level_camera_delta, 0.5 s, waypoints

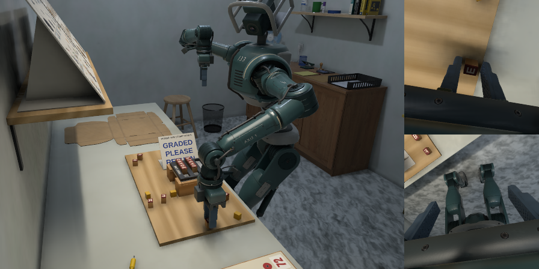R 9 338 1452, 0 100 0, -7 0 100, 110. L 30 591 772, 0 100 0, 33 0 -94, 31. Base. Camera 628, 0 39 92, 100 -1 0

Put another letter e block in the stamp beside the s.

R500500499 L498494506499506501478 B500500500
